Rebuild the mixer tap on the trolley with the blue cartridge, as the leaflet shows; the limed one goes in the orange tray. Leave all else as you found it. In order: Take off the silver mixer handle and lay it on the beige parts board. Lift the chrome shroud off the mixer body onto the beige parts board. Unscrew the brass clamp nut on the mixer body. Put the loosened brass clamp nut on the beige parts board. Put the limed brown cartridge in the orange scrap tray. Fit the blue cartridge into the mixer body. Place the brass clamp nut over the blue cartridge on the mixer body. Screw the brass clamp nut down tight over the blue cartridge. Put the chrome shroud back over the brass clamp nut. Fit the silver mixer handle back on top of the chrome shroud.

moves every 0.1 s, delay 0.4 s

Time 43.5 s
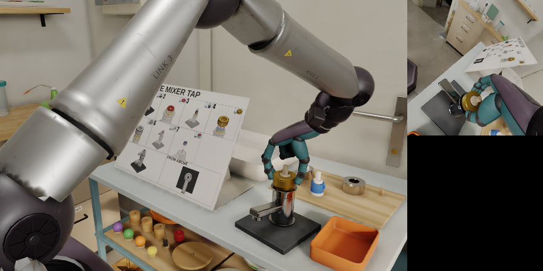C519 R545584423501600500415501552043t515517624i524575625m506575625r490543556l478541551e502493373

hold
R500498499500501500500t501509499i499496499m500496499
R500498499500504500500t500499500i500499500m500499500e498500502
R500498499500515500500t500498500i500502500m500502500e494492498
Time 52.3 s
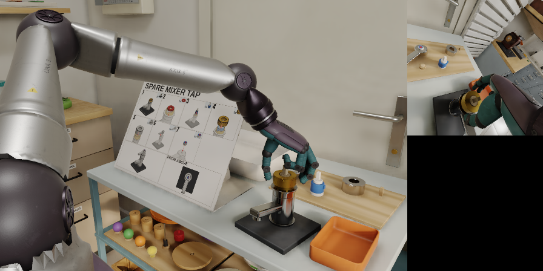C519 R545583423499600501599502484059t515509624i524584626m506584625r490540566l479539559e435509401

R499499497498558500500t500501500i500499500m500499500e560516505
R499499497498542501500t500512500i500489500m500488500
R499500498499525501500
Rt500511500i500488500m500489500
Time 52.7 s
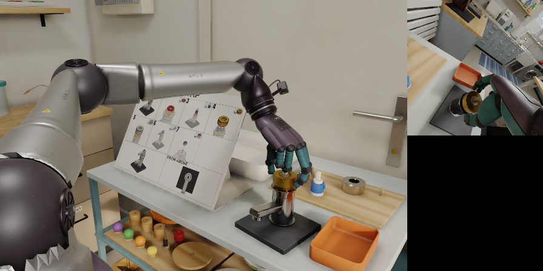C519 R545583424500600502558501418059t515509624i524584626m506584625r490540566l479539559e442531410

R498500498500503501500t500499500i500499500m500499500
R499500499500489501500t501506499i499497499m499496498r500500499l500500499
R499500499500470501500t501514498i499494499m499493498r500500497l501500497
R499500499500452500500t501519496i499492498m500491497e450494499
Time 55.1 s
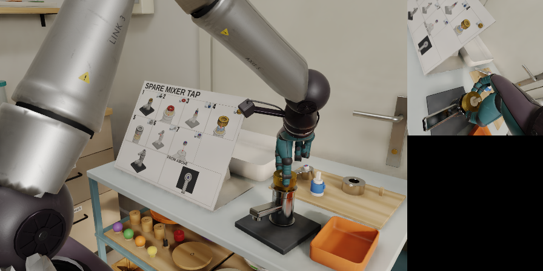C519 R544583424501600499503501600043t514516624i524574625m506575626r490542556l478542551e483477366

R501493497
R501495498500498500500
hold
Rt502518497m500490497r500501499
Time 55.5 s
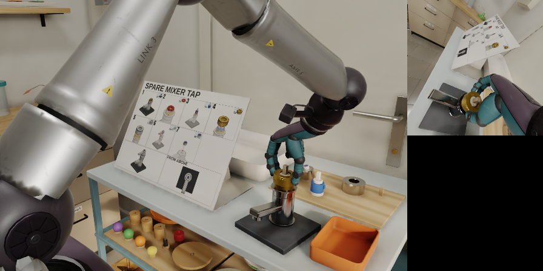C519 R545582423500600500447500585043t514516624i524574625m506575626r490542556l478542551e495484368

hold
hold
R500490499
R500479499t502517497i499492499m500491497
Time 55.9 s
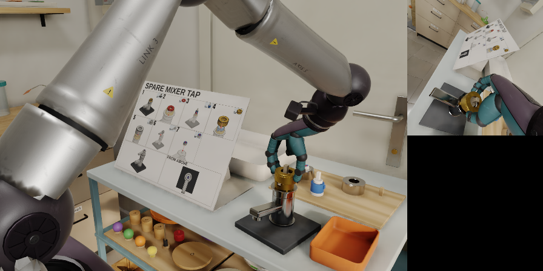C519 R545581423500600500445500583043t513516624i524574625m506575626r490542556l478542551e496485368

R506469501500504500500t502516497
R513468503500509500500
R527481507500517500500e501503503
R541501511500525499500i499493499
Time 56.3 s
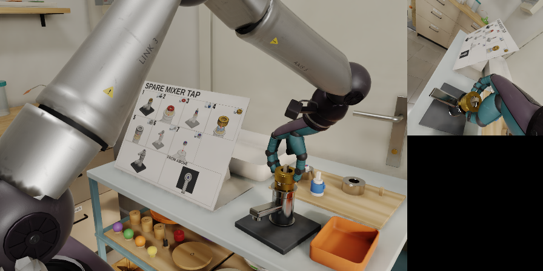C519 R545580423500600500445500583043t514516624i524574625m506575626r490543555l478542551e496485368

R551517513500531499500
R555525515500534498500
R556527514500536498500
R556528515500536498500
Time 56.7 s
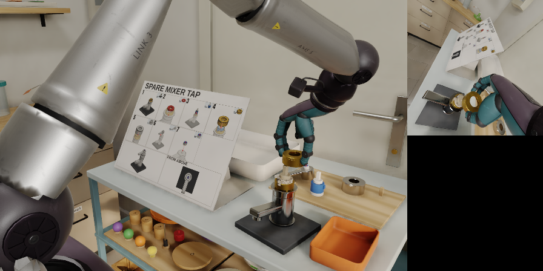C519 R551571425500600500455500589043t514516624i524574625m507575625r490543555l478542551e494483367

R556528515500536498500
R556529515500535498500e514537523
R551531514500533498500e512539523
R545533512500529497500e511540522
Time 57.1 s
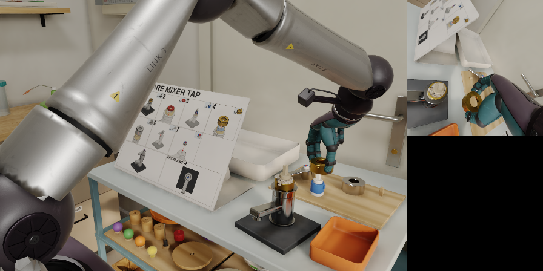C519 R568579430501600499492501600043t515516624i524574626m507575625r490543555l478542551e499490371

R532535509500521498500e510536517
R521536505500513498500e510531511
R510536501e509524506
R504534499501503499500e508520504
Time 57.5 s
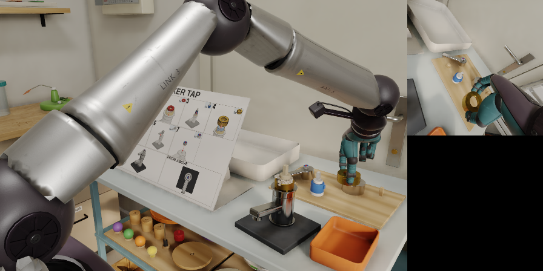C519 R586589435501600498531502595043t515516624i524574626m507575625r490543555l478542551e504501378

R501525499e506515503
Re503509502
hold
hold
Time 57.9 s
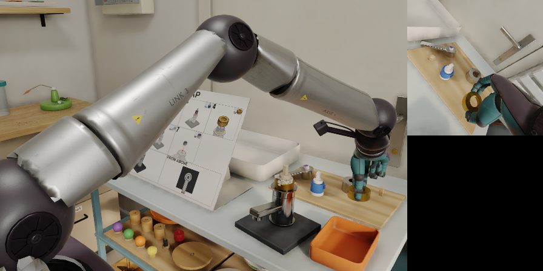C519 R593601437502600497544502590043t515516624i524574626m507575625r490543555l478542551e508512382

hold
R500505499501500501500
R500509498503500503500t502512498i499494499m500494498
R500509498t500504500i500498500m500498500
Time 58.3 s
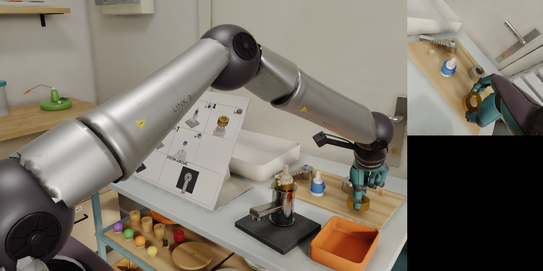C519 R594606437502600498545501589043t515516624i524574626m507575625r490543555l478542551e509515383

Rt500499500i500501500m500501500
Rt500497500i500503500m500503500
Rt500496500i500505500m500505500
Rt500487500i500515500m500514500r500498504l500498503
Rt500491500i500513500m500512500r500499503l500499503
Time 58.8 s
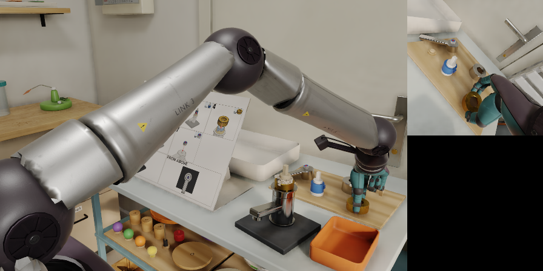C519 R594608437500600500545500589044t515515624i524574626m507575625r490543555l478542551e511517382

Rt500495500r500498507l501498506
Ri499502500m500502500r500499504l501499503
hold
Rr500500502l500500502
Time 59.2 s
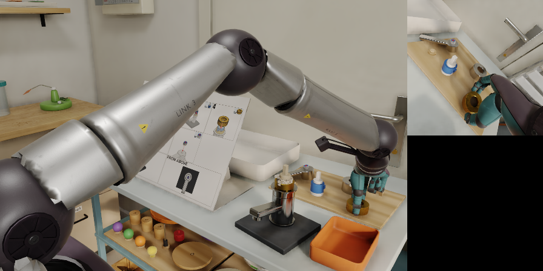C519 R594609437500600500545500589057t515509625i524581626m507582626r490542556l478542551e511517382

hold
Rr500500502
Rr500500502l500500502
hold
hold
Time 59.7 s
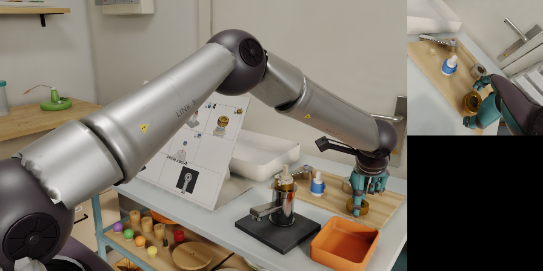C519 R594609437500600500545500589071t515504624i523590626m507590626r490541563l478540557e511517382

R496486498500498499500r500500501
R491472496500495497500
R476461492501485493500
R460458487502476489500
R447459483503469485500
R442459481503466483500
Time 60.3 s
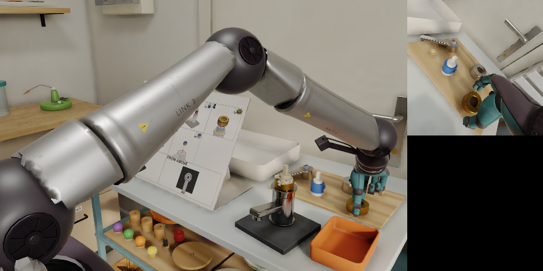C519 R593607437500600500544500590071t515504624i523590626m507590626r490540566l478540559e511516382

R439460480503464483500e473445463
R439460480503463483500e471452464
R439461480503463483500e470457465
R440461480504463483500e469461465
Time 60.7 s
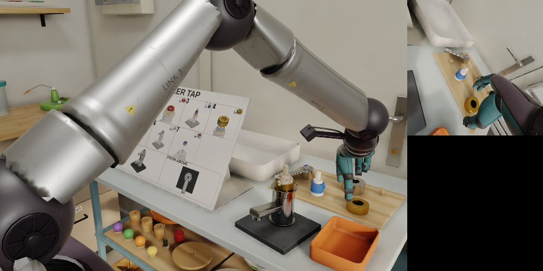C519 R581594433513599504519493598071t515504624i523590626m507590626r490540566l478540560e505499375

R441461479503463483500
R443463479503464483500
R454474485503469486500
R467487491502476489500
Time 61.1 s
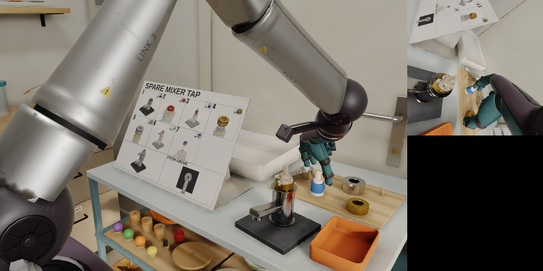C519 R562581427529594516476490597071t515504624i523590626m507590626r490540566l478540560e496482363

R483497496501486494500
R492499498500493497500
hold
hold
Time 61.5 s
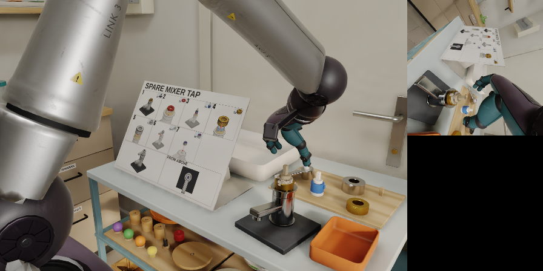C519 R545569422537587533440495580071t515504624i523590626m507590626r490540566l478540560e485471351

hold
R500500499
Rm500499500
Rt500496500i498505500m499487497
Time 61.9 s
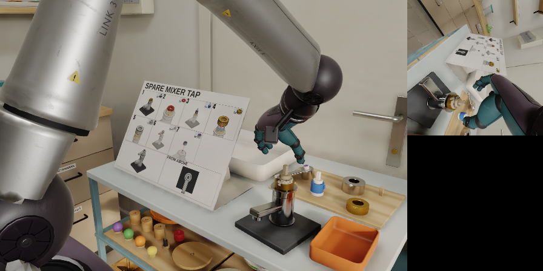C519 R542569421537585536433497574071t515504624i523590626m507590626r490540566l478540560e484470350

Rt500491500i495510500m498466481
Rt500486499i493513498m499460463
Rt500488499i494510498m501470459
Rm501488472
hold
Rm500499494
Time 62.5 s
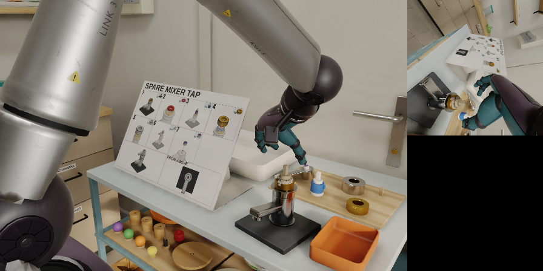C519 R542569421537586536433497574068t515497625i520598626m505563614r490540566l478540560e484470350

Rm500500496
hold
hold
hold
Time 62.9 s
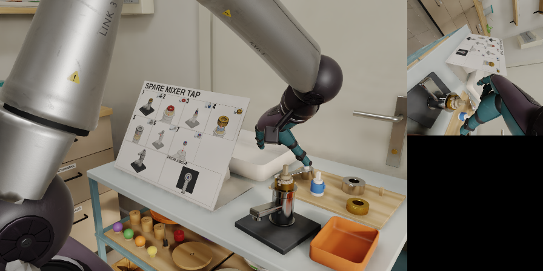C519 R542569421537586536433497574072t515488623i515606624m506544578r490540566l478540560e484470350

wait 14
R503509502501500500500t501514502i500484502
R506518504501499500500t501515502i500483502
R506525504t500513501i500486500
R505523503i500490499
R502516501i500489500
Rt500502498i500487500
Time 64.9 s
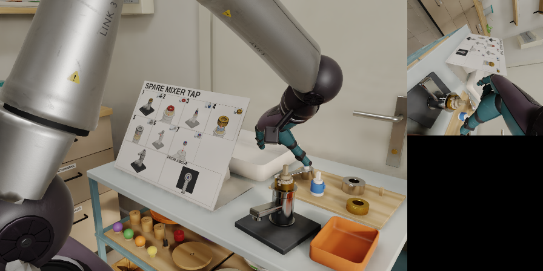C519 R542570421537585536433497574067t515490623i515601625m506544574r490540566l478540560e485470350

Rt500509499i500488500
Rt500505500i500495500
Rt500505500i500496500
Rt500504500i500496500
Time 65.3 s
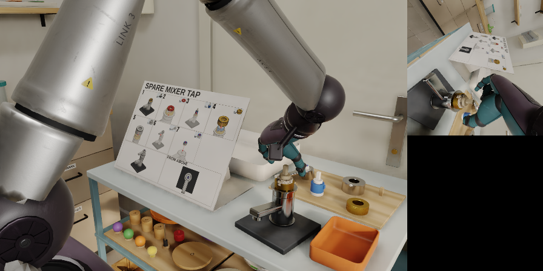C519 R544577423536585537432497574044t515504625i515582625m506544574r490540566l478540560e490474353

Rt500505500
Rt500505500i499496500
Rt500505500i499496500
Rt500505500i500496500
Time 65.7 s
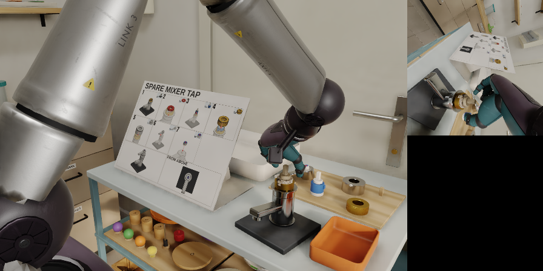C519 R544578423537585537432497574033t515510624i515573625m506544574r490540566l478540560e490474353

Rt500505500i500495500
Rt500505500i500495500
Rt500505500i500495500
Rt500505500i501495500
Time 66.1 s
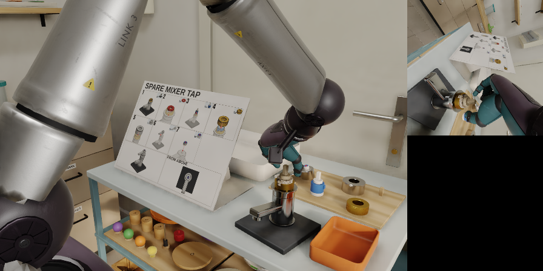C519 R544578423537585537432497574024t515516624i515568625m506544574r490540566l478540560e490474353

Rt500505500i501495500
Rt500505500i501495500
Rt500505500i500495500
Rt500505500i500495500
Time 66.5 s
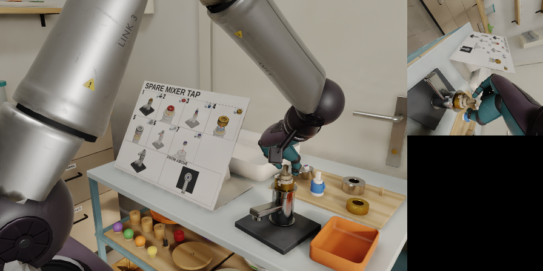C519 R544578423537585537432497574015t515522624i515562626m506544574r490540566l478540560e490474353

Rt500505500i501494500
Rt500505500i500499500
Rt500505500i500500499
Rt500501500i500497499
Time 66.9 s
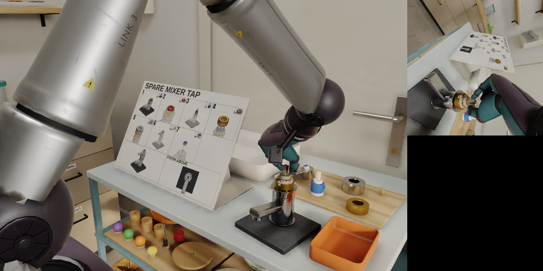C519 R544578423537585537432497574007t515528624i516556626m506544574r490540566l478540560e490474353

Rt500504499i501491498m500500499r500500499l501500499
Rt500506498i502488497m500500497r500500497l501500497
hold
Rt501508498m500500497r500500497
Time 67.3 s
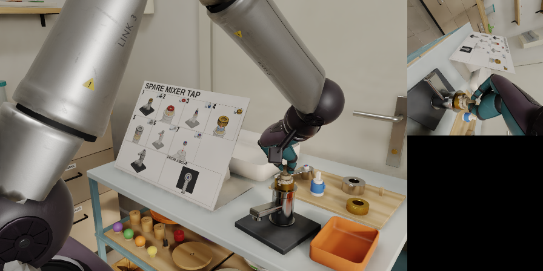C519 R544578423537585537432497574001t515533625i516555626m506544574r490540566l478540560e490474353

Rm500500497r500500497l500500498
Rm500500497l500500498
Rm501500497r500500497l500500498
Rm501500497r500500497l500501498
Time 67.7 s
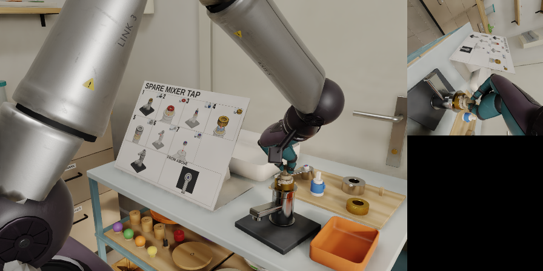C519 R544578423537585537432497574000t515533625i516553626m506544572r490540564l479540557e490474353

hold
Rm500500497r499501498l500501498
R500495499
R500486499
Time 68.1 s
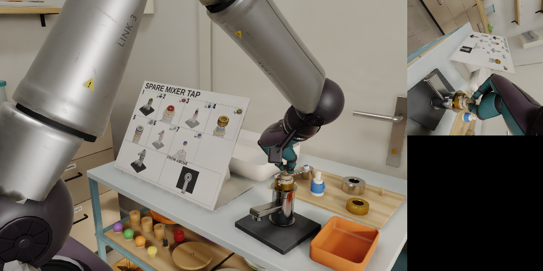C519 R544578423537585537432497574000t515533625i517553626m506544568r491540561l479540555e490474353

R500476499
R500470498
R505474493500502500500t500509497m500501500r500501500
R515482485500505500500
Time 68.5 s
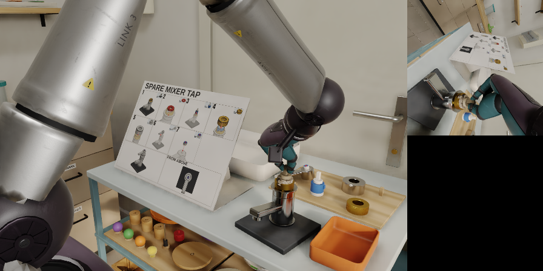C519 R544578423537585537432497574000t516533625i517553626m507544565r490541558l478541552e490474353

R526496476500508500500e504501497
R536511468500510500500e514506500
R540522465500511500500e522511501
R542528462500512500500e527514500
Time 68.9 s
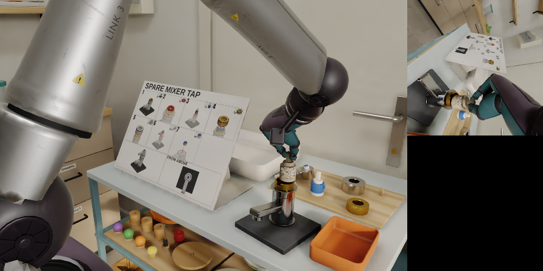C519 R545569422537585537433497574000t515533625i517552626m507544564r490542558l478541552e486471351

R541530463500512500500e528516499
R539531464500512500500e529517499
R532532470500510499500e528518500
R521533480
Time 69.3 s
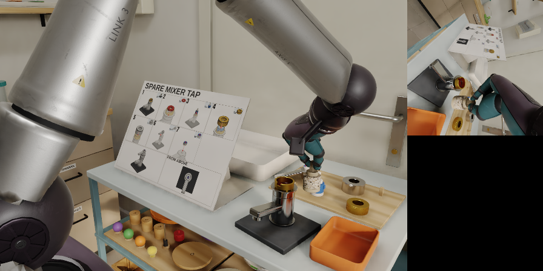C519 R557573412541585532442497581001t515533624i517552626m507545564r490542558l478541552e490472350

R511527489
R504517495500502500500
R501507498500501500500
hold
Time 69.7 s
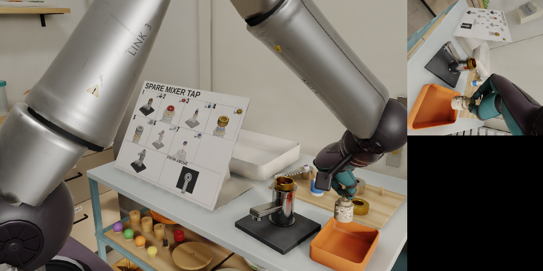C519 R569583401544585527453497588001t515533624i517552626m507545564r490542558l478541552e499478350

hold
hold
hold
hold
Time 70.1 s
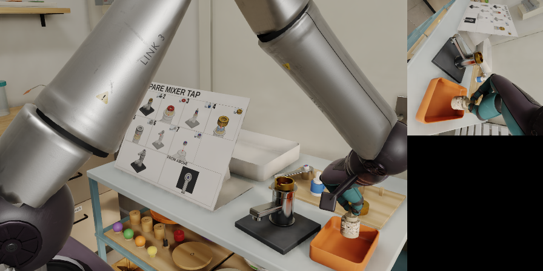C519 R571589399545585526455497589000t515533624i517552626m507545564r490542558l478541552e504481350

hold
R499498500
hold
Rt502509498i501492498
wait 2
R500508500500500502500
R501516500499500504500
R502522500499500504500
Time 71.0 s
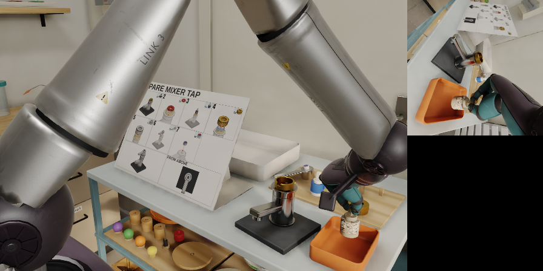C519 R571589400545585526455497589001t515533624i517552626m507545564r490542558l478541552e504481350

R502522500499500503500
R501520500
R499517499500500501500t501508498i500496499
R499511499t500503500i500499500
